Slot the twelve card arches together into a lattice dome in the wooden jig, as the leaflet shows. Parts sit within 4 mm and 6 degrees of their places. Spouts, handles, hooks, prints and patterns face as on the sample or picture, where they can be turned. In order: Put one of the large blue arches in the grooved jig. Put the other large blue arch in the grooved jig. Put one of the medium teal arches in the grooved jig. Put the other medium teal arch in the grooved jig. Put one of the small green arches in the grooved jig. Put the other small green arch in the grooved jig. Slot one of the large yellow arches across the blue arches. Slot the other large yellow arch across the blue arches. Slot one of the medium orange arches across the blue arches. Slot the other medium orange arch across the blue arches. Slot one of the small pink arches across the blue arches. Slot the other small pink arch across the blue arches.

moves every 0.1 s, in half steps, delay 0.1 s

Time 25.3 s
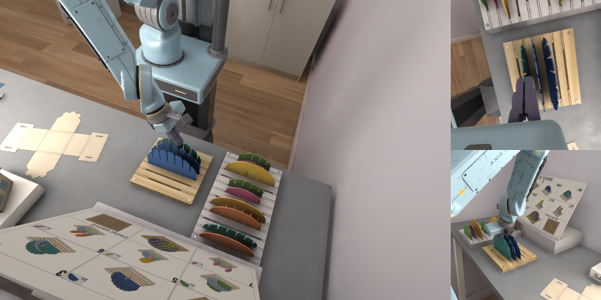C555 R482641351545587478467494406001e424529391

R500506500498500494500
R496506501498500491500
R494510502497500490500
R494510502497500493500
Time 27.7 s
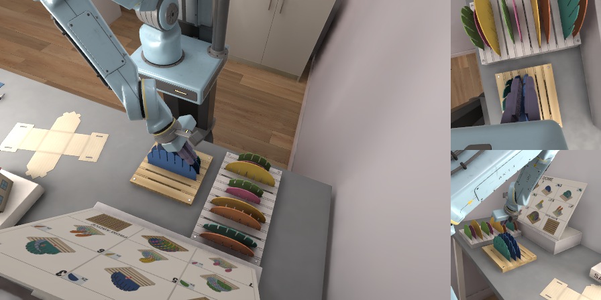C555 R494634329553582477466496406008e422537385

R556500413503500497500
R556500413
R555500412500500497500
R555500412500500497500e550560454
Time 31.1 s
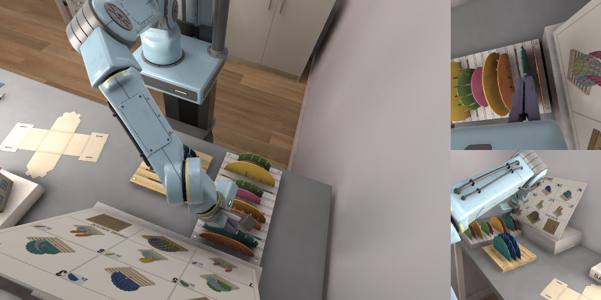C555 R521640290555581480466499406001e449567362

R467450514
R446448526500500503500
R432454537e438444535
R426464552498500504500e430442541
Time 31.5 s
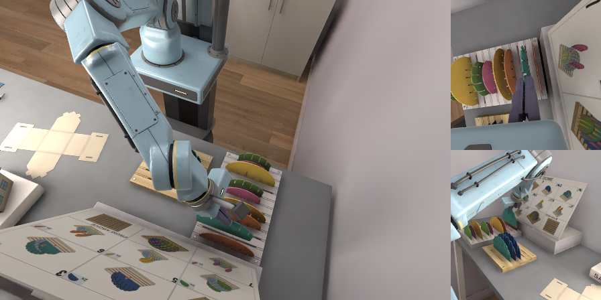C555 R514630293554582479466498406001e443557366

R428480564498500504500
R436490573499500506500
R435498576
R437500577499500506500
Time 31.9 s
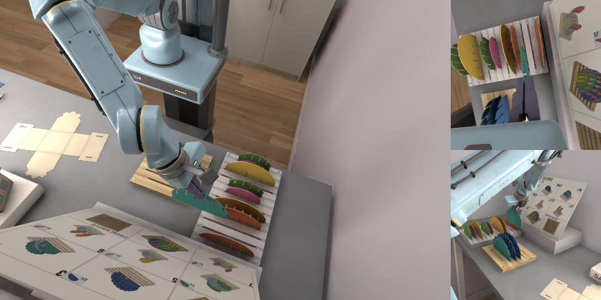C555 R496624308551583478466496406001e426542379

R437504577
R441510579501500504500e452468552
R440520575498500504500
R450536562498500504500
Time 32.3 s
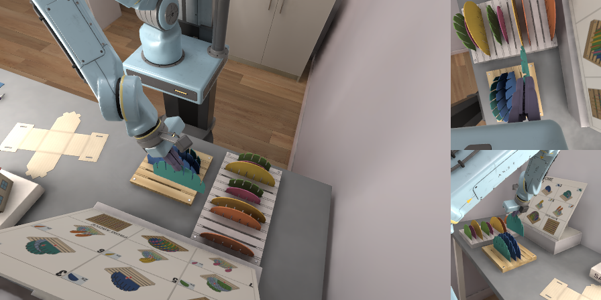C555 R484625323549584477466495406001e419535388

R464548547
R480548526
R492534509501500502500
R498518501
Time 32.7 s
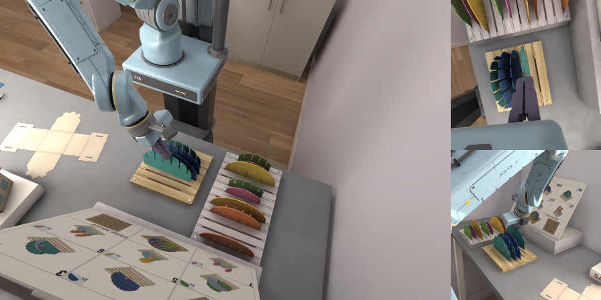C555 R476634334547585477466493406001e413535391

hold
hold
hold
R502506499
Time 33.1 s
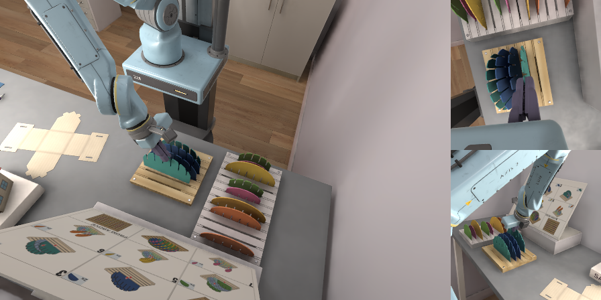C555 R476636334547585477466493406001e414536390

R502514499
R502518499
R499518498
R502516499
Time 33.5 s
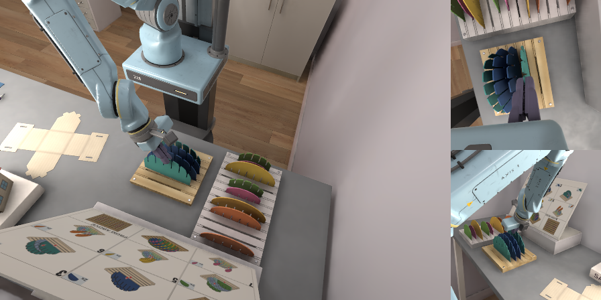C555 R476640334547585477466493406001e414538388

R503512497
R503506497499500498500
R502504499
R498506501498500494500
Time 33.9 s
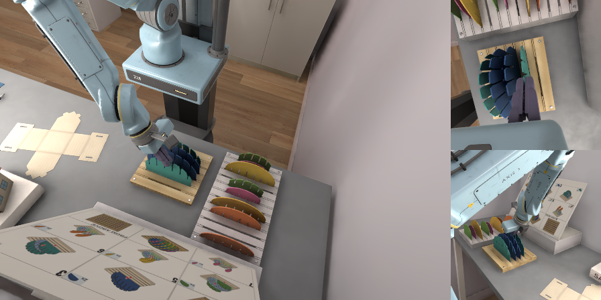C555 R477641334547585477466493406001e414539387

R496508501498500491500
R493508501498498491500
R494508502497498493500
R496506501
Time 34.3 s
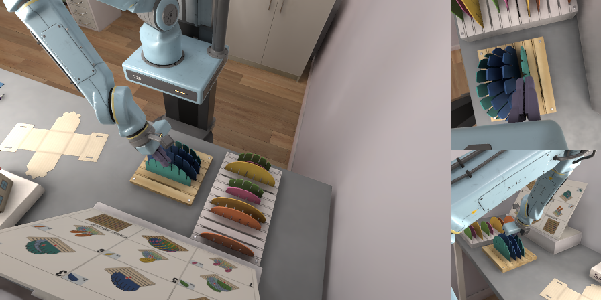C555 R476643334552582476467494406001e409543387

R497504500499500498500
hold
hold
R500500500
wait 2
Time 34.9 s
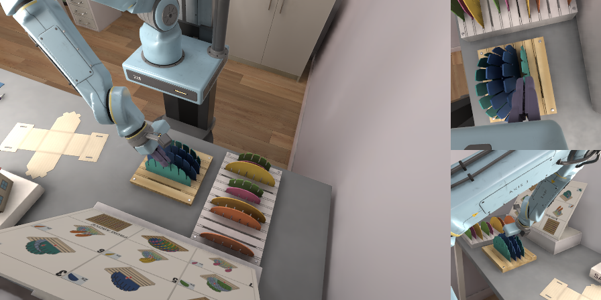C555 R475643334554581475466493406001e406545388

hold
R499500498500500500510
R499500498500500500503
hold
R500496500
R499490498
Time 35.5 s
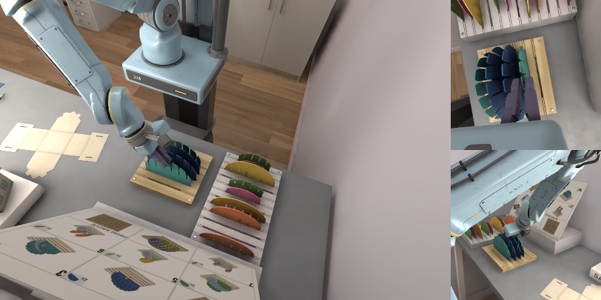C555 R475643334554581475466493406008e406545387

R499482498
R500478500
R500474500
R506470501
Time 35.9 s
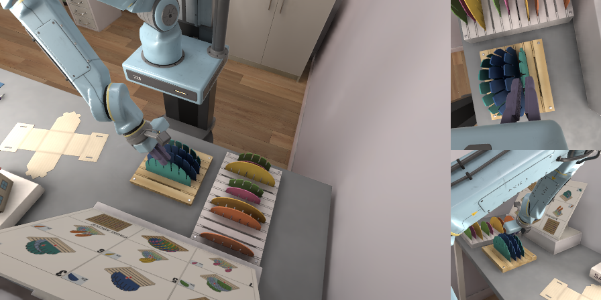C555 R475640334554581475466493406008e406543389

R520462502
R540464508501500502500
R568476514504500502500
R591490516
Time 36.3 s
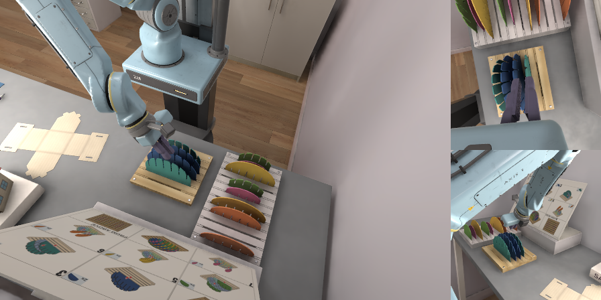C555 R479632335553581475466493406008e410537391

R599498517503500500500
R599500517504500502500
R600500519504500502500
R599500520504500502500
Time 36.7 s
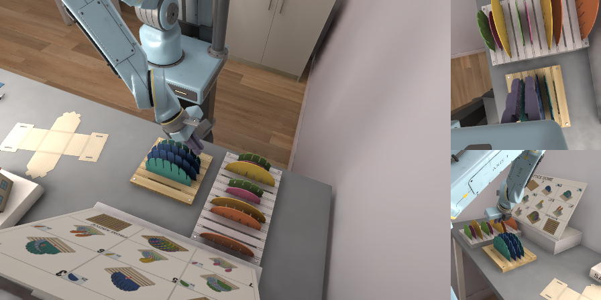C555 R500631338553582478466496406008e429532387

R599500520504500502500
R599500517
R600504519503500500500
R595512518504500502500
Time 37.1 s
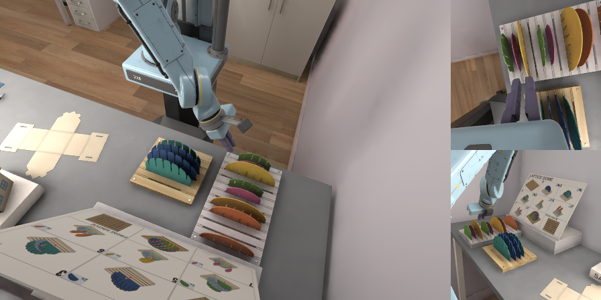C555 R521631342551583479466498406008e450529385

R582528516
R558540512501500502500
R531540506
R510528502
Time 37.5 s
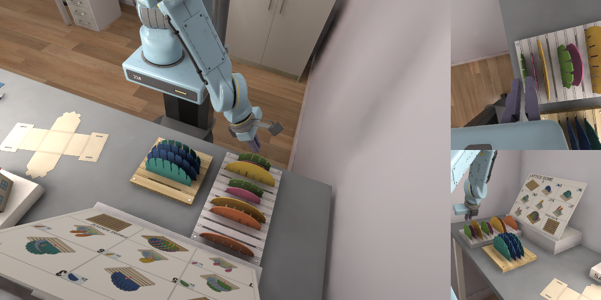C555 R539637345550584481466499406008e468532383

R500514500
hold
R500500500
hold
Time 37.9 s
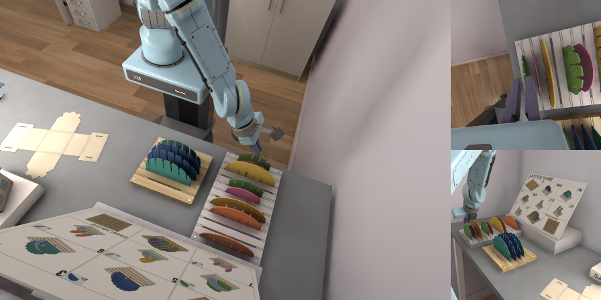C555 R540640345550584481466499406008e470534381

R500504500
R500518500
R501526502
R500526503
R500518503
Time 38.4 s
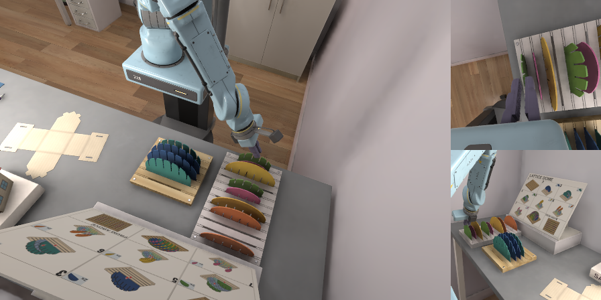C555 R540644345550584481466499406008e471536380

R500514503
R503508503
R501504502
R500502500
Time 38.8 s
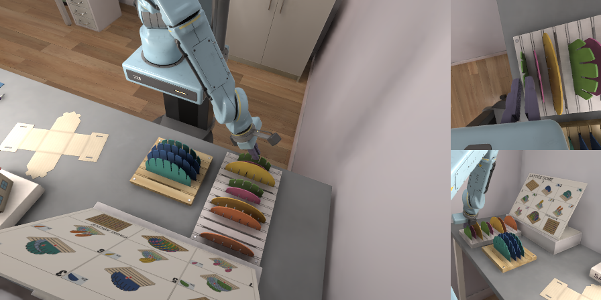C555 R541647346550584481466499406008e472538378

hold
R500500500500500500492
hold
hold
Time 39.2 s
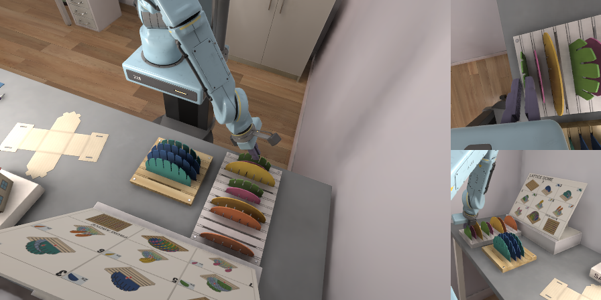C555 R541647346550584481466499406008e472538378

hold
hold
hold
hold
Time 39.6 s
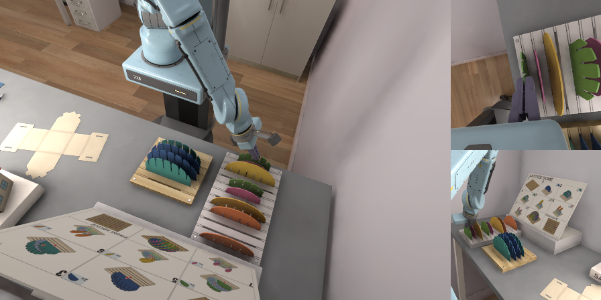C555 R541647346550584481466499406001e472538378

R500494500
R500486500
R500476500
R498468501
R487458506
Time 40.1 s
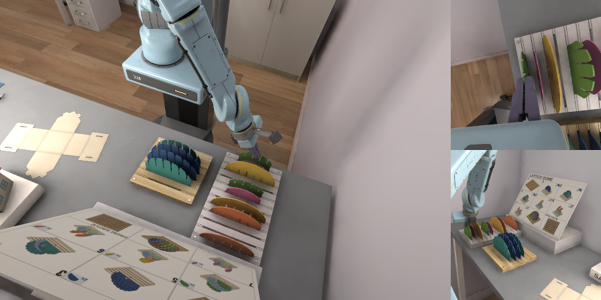C555 R541644346550584481466499406001e471537379

R470450511500500503500
R446448516501500504500
R424448518499500506500e432454537
R408464510499500506500e423464532
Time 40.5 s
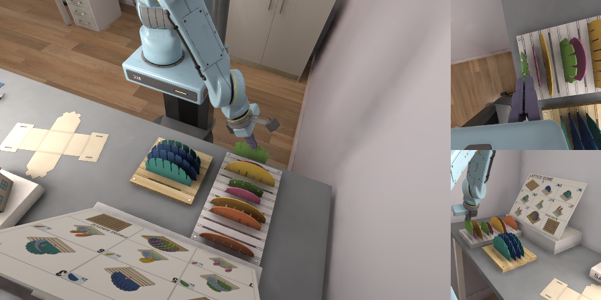C555 R534634348549585481466499406001e465528386

R399480502501500507500e422476527
R396496499499500508500
R398508501499500508500
R399518509499500508500
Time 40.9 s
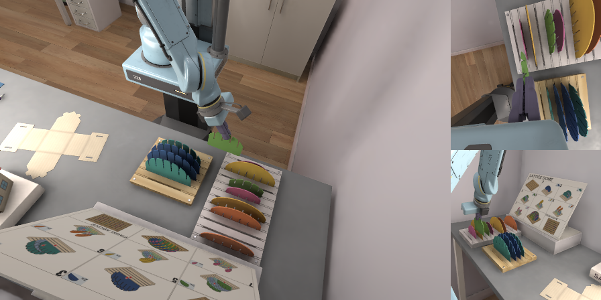C555 R513629350545587481466496406001e449522392

R401528518499500506500
R412534525499500506500
R422536525499500506500
R447534517
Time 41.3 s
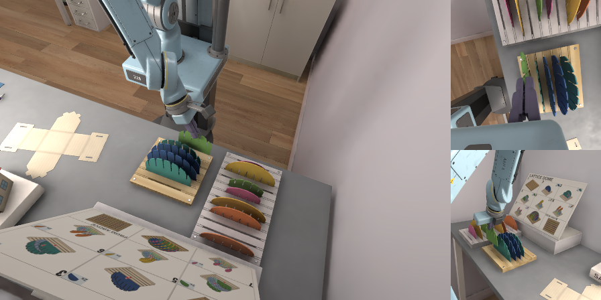C555 R492634354541589480467494406001e436522395

R471530508
R490520503
hold
hold
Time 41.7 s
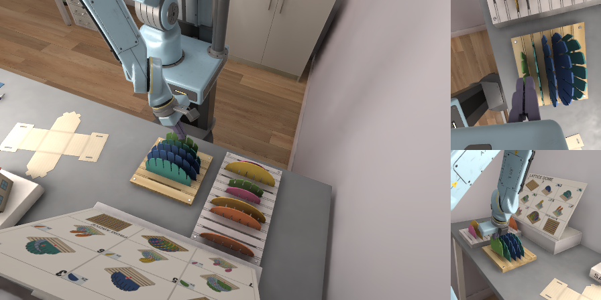C555 R484640356539590480467494406001e432524393

hold
R500506500
R500514500498502501500
R500518497
R500518500
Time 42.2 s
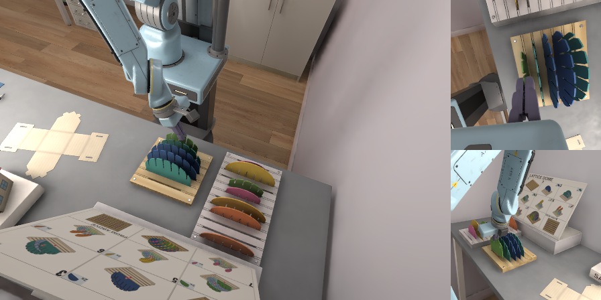C555 R484642356539590479466493406001e433525392

R502516499
R502512499
R503506497499500498500
R502504499499500496500
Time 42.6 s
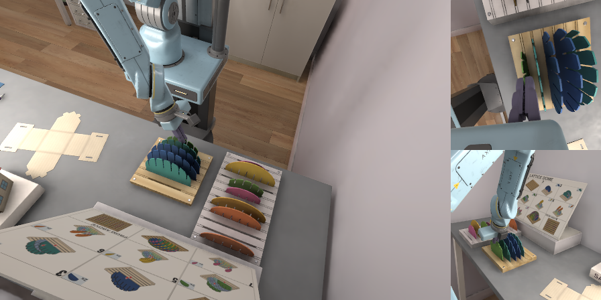C555 R484645356539590479466493406001e434527389

R498504501498500491500
R494506502496498488500
R491508502496498488500
R491508502496500488500
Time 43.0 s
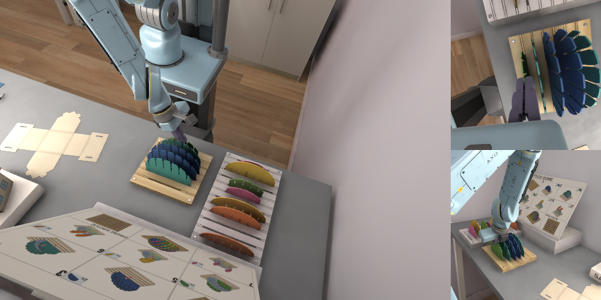C555 R484646356544587478466493406001e428530388

R496506501
hold
hold
R500500500500500500500
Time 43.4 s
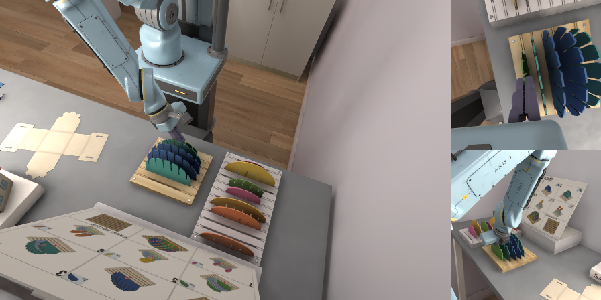C555 R483647356548584476466493406001e422534388

hold
R500500500500500500500
hold
R500500500500500500510
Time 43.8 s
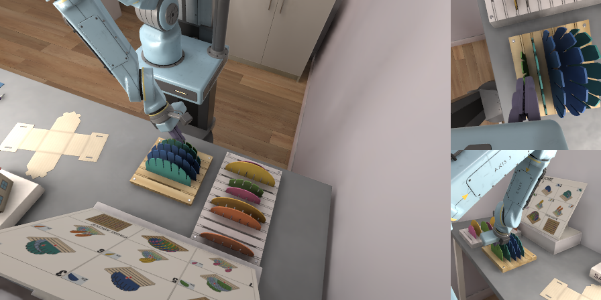C555 R483647356549584476466493406001e422534388

R502500499500500500503
hold
R499496498
R499488498
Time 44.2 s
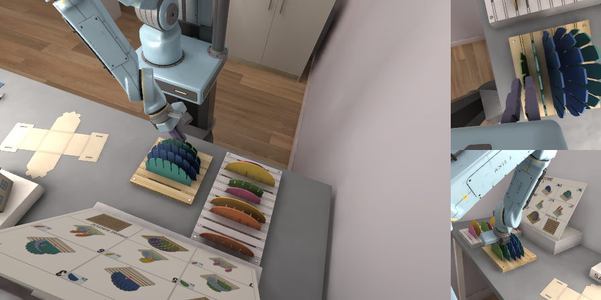C555 R483647356549584476466493406008e422534388

R499478498
R500470500
R500462500
R505462496
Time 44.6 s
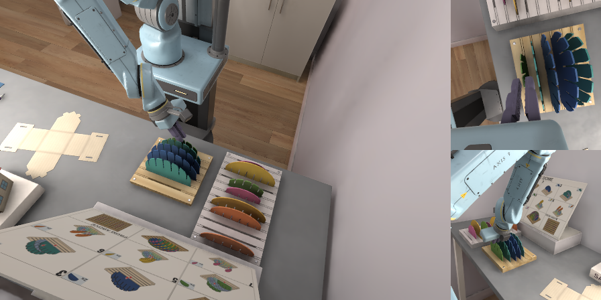C555 R483643356549584476466493406008e421531391

R520468486
R540478473502500499500
R562490460
R576498448503498497500
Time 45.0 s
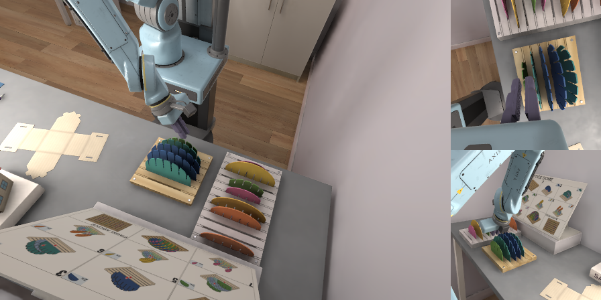C555 R487636353549584476466493406008e423527394

R584500445
R584500445503500497500
R587500445503500497500
R585500443503500497500
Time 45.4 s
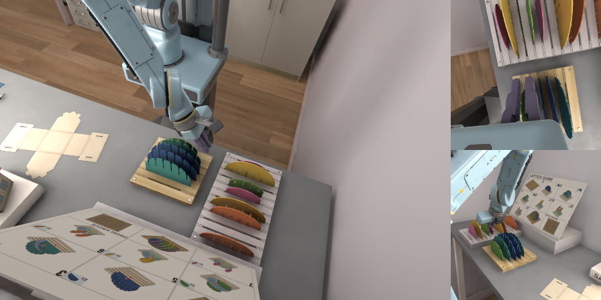C555 R505636341550584478466496406008e437531385

R584498445503500497500
R582502446e558536466
R575508449502500499500
R560516459
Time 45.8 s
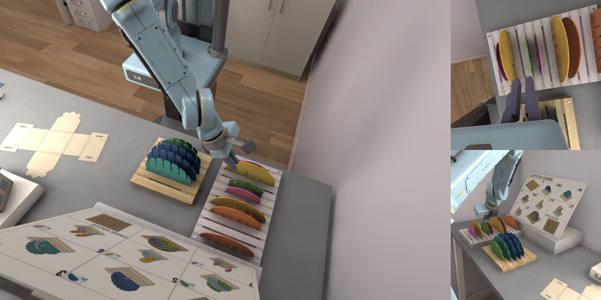C555 R523636329551584480467498406008e451538377

R537522475
R515522490
R503512497
hold
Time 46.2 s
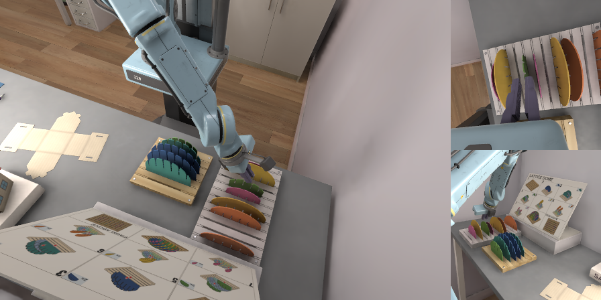C555 R532640323551584481466499406008e458544373

hold
hold
R500514500500500497500
R500526500
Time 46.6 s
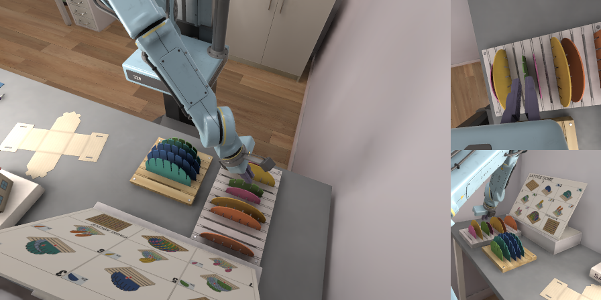C555 R532641323552583481466499406008e458545372

R500528500
R500520503
R500516503
R501510502
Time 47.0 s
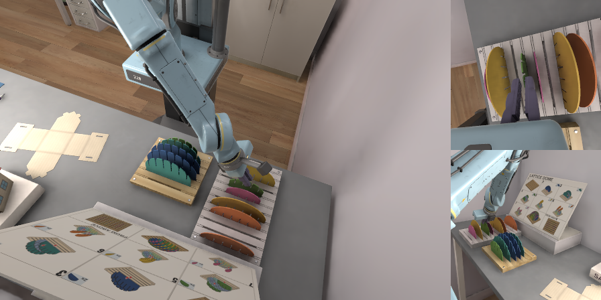C555 R532647323553583481466500406008e458549370

R503506503
hold
hold
R500500500500500500492
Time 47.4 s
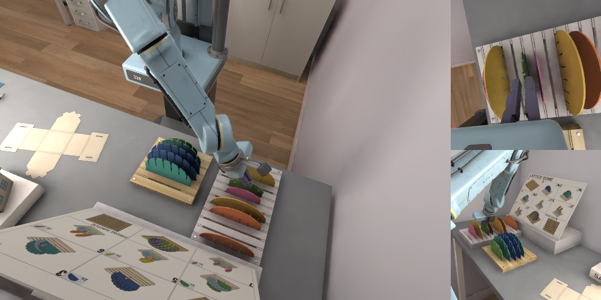C555 R532647324553583481466500406008e459549370

hold
hold
hold
hold
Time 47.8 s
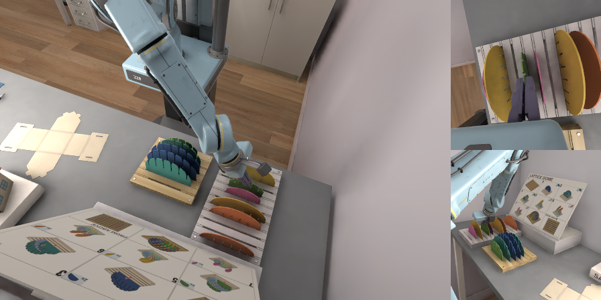C555 R532647324553583481466500406001e459549370

hold
R500498500
R500492500
R500484500
R500474500
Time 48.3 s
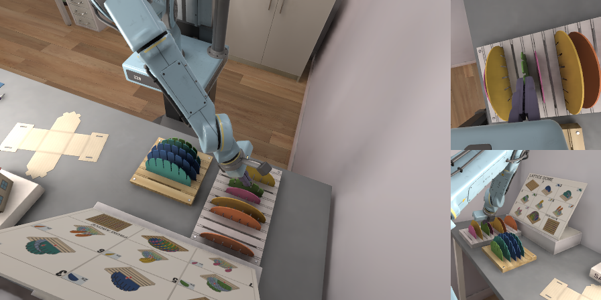C555 R533646324553583481466500406001e459549370

R497468500
R488456504
R474446509500500503500
R452440513499500506500
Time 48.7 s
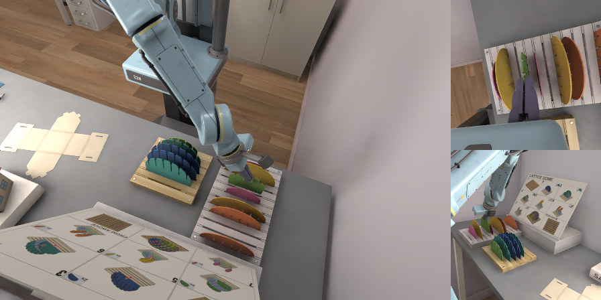C555 R531638324552583481466499406001e457544373

R437442515
R420452506499500506500
R412466494499500506500e437476528
R409484484499500506500e436492516
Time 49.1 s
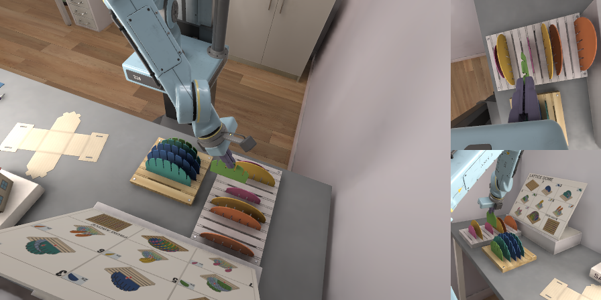C555 R516626326549585480466497406001e448533381

R407498478499500506500e441502510
R406512483501500507500e445506509
R407524493501500507500e448508509
R410536506498500507500e448508509
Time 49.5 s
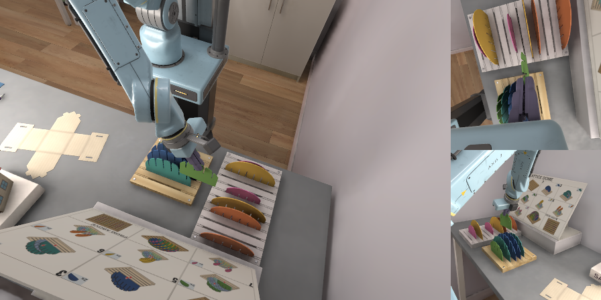C555 R496627323545587480467496406001e435532384

R416542517499502506500
R425544522499502506500
R437542520
R460538514
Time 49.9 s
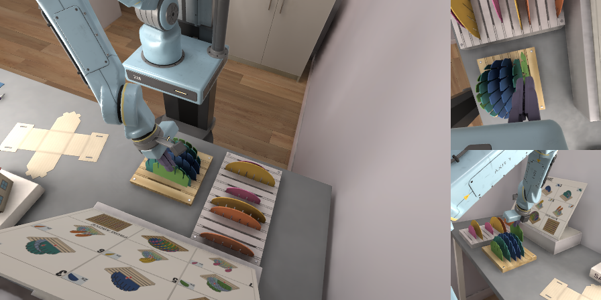C555 R478636327541589479466494406001e424534386

R479530506
R494516502
hold
hold
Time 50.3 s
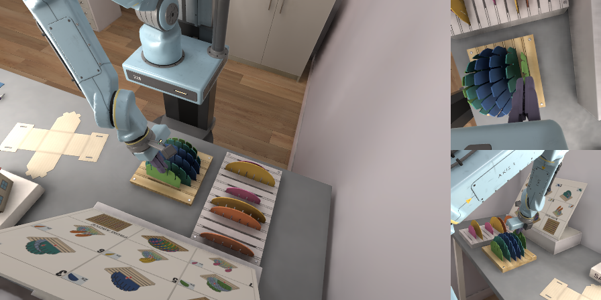C555 R474641328541589479466494406001e420537385

hold
R502506499
R502512499500500503500
R502516499
R499518498
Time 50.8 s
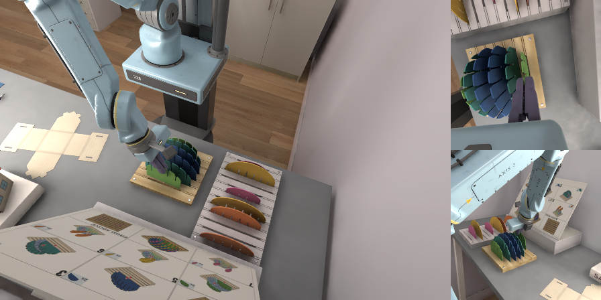C555 R474642328541589479466494406001e421538385

R499516498
R502512499499500498500
R504506499
R502504499499500496500
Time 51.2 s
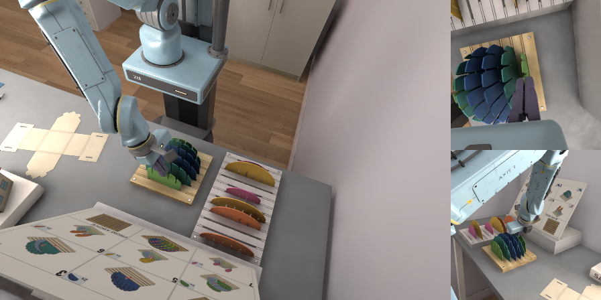C555 R474645328540589479466493406001e421540383

R500506500498500491500
R494506502496498488500
R493508503496498488500
R491508502496500488500
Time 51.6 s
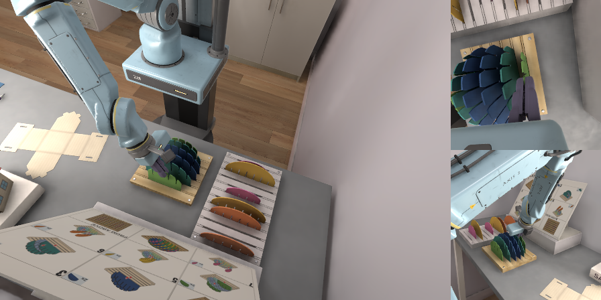C555 R474647328546586478466493406001e416543383

hold
hold
hold
R500502500501500502510
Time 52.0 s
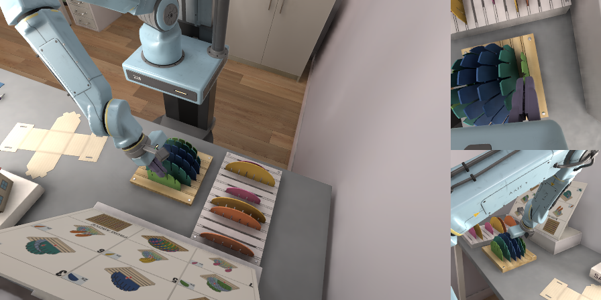C555 R473647328551583476466493406001e410547384

R499502498500500500503
hold
R499496498
R500488497
